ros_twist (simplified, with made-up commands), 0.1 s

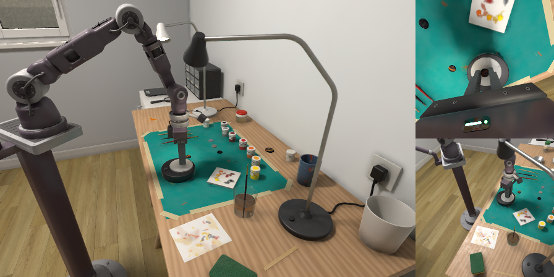R 414 285 59, 0 1 -100, 56 -83 -1, 23. Camera 872 -339 554, -43 77 -47, 87 49 0

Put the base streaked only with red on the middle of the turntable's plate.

twist: {linear: {x: -0.004, y: -0.007, z: 0.000}, angular: {x: 0.00, y: 0.00, z: 0.00}}
gripper: {position: 0.000}
